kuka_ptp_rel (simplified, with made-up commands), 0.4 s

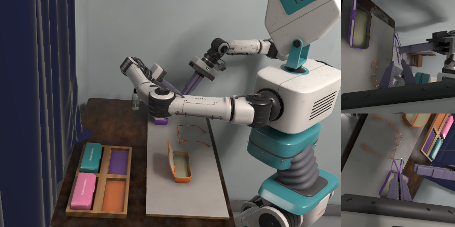R joints 93 20 -86 94 -89 61 -86, 499 87 173, 19 52 -83, 29 78 56, 4. L joints 87 47 -86 70 -37 88 2, 489 157 193, -28 -77 -57, -20 -54 82, 24. Torso joints 272. Base. Camera -540 1287 940, 60 -64 -48, -69 -71 10

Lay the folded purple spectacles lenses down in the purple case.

R: PTP_REL {A1 0.04, A2 0.07, A3 0.01, A4 0.18, A5 -0.05, A6 0.00, A7 0.12}
R: GRIP(0.0)
L: PTP_REL {A1 0.07, A2 0.13, A3 0.02, A4 0.15, A5 -0.01, A6 0.01, A7 0.06}
SET_base({forward -25.6, left -1.3, turn_left 5.30})
